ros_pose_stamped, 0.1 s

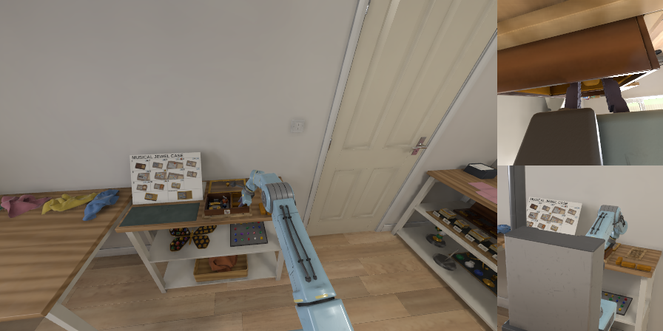R 753 154 844, 1 51 -86, -100 0 -1, 28. Base. Camera 29 176 1534, 85 -8 -52, -10 -100 0
pose: {position: {x: 0.7525, y: 0.1540, z: 0.8441}, orientation: {x: -0.683, y: 0.682, z: 0.182, w: 0.189}}
gripper: {position: 0.0276}
base: {forward: 0.0000, left: 0.0000, turn_left: 0.000}

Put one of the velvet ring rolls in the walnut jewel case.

pose: {position: {x: 0.7542, y: 0.1539, z: 0.8431}, orientation: {x: -0.683, y: 0.681, z: 0.181, w: 0.190}}
gripper: {position: 0.0421}
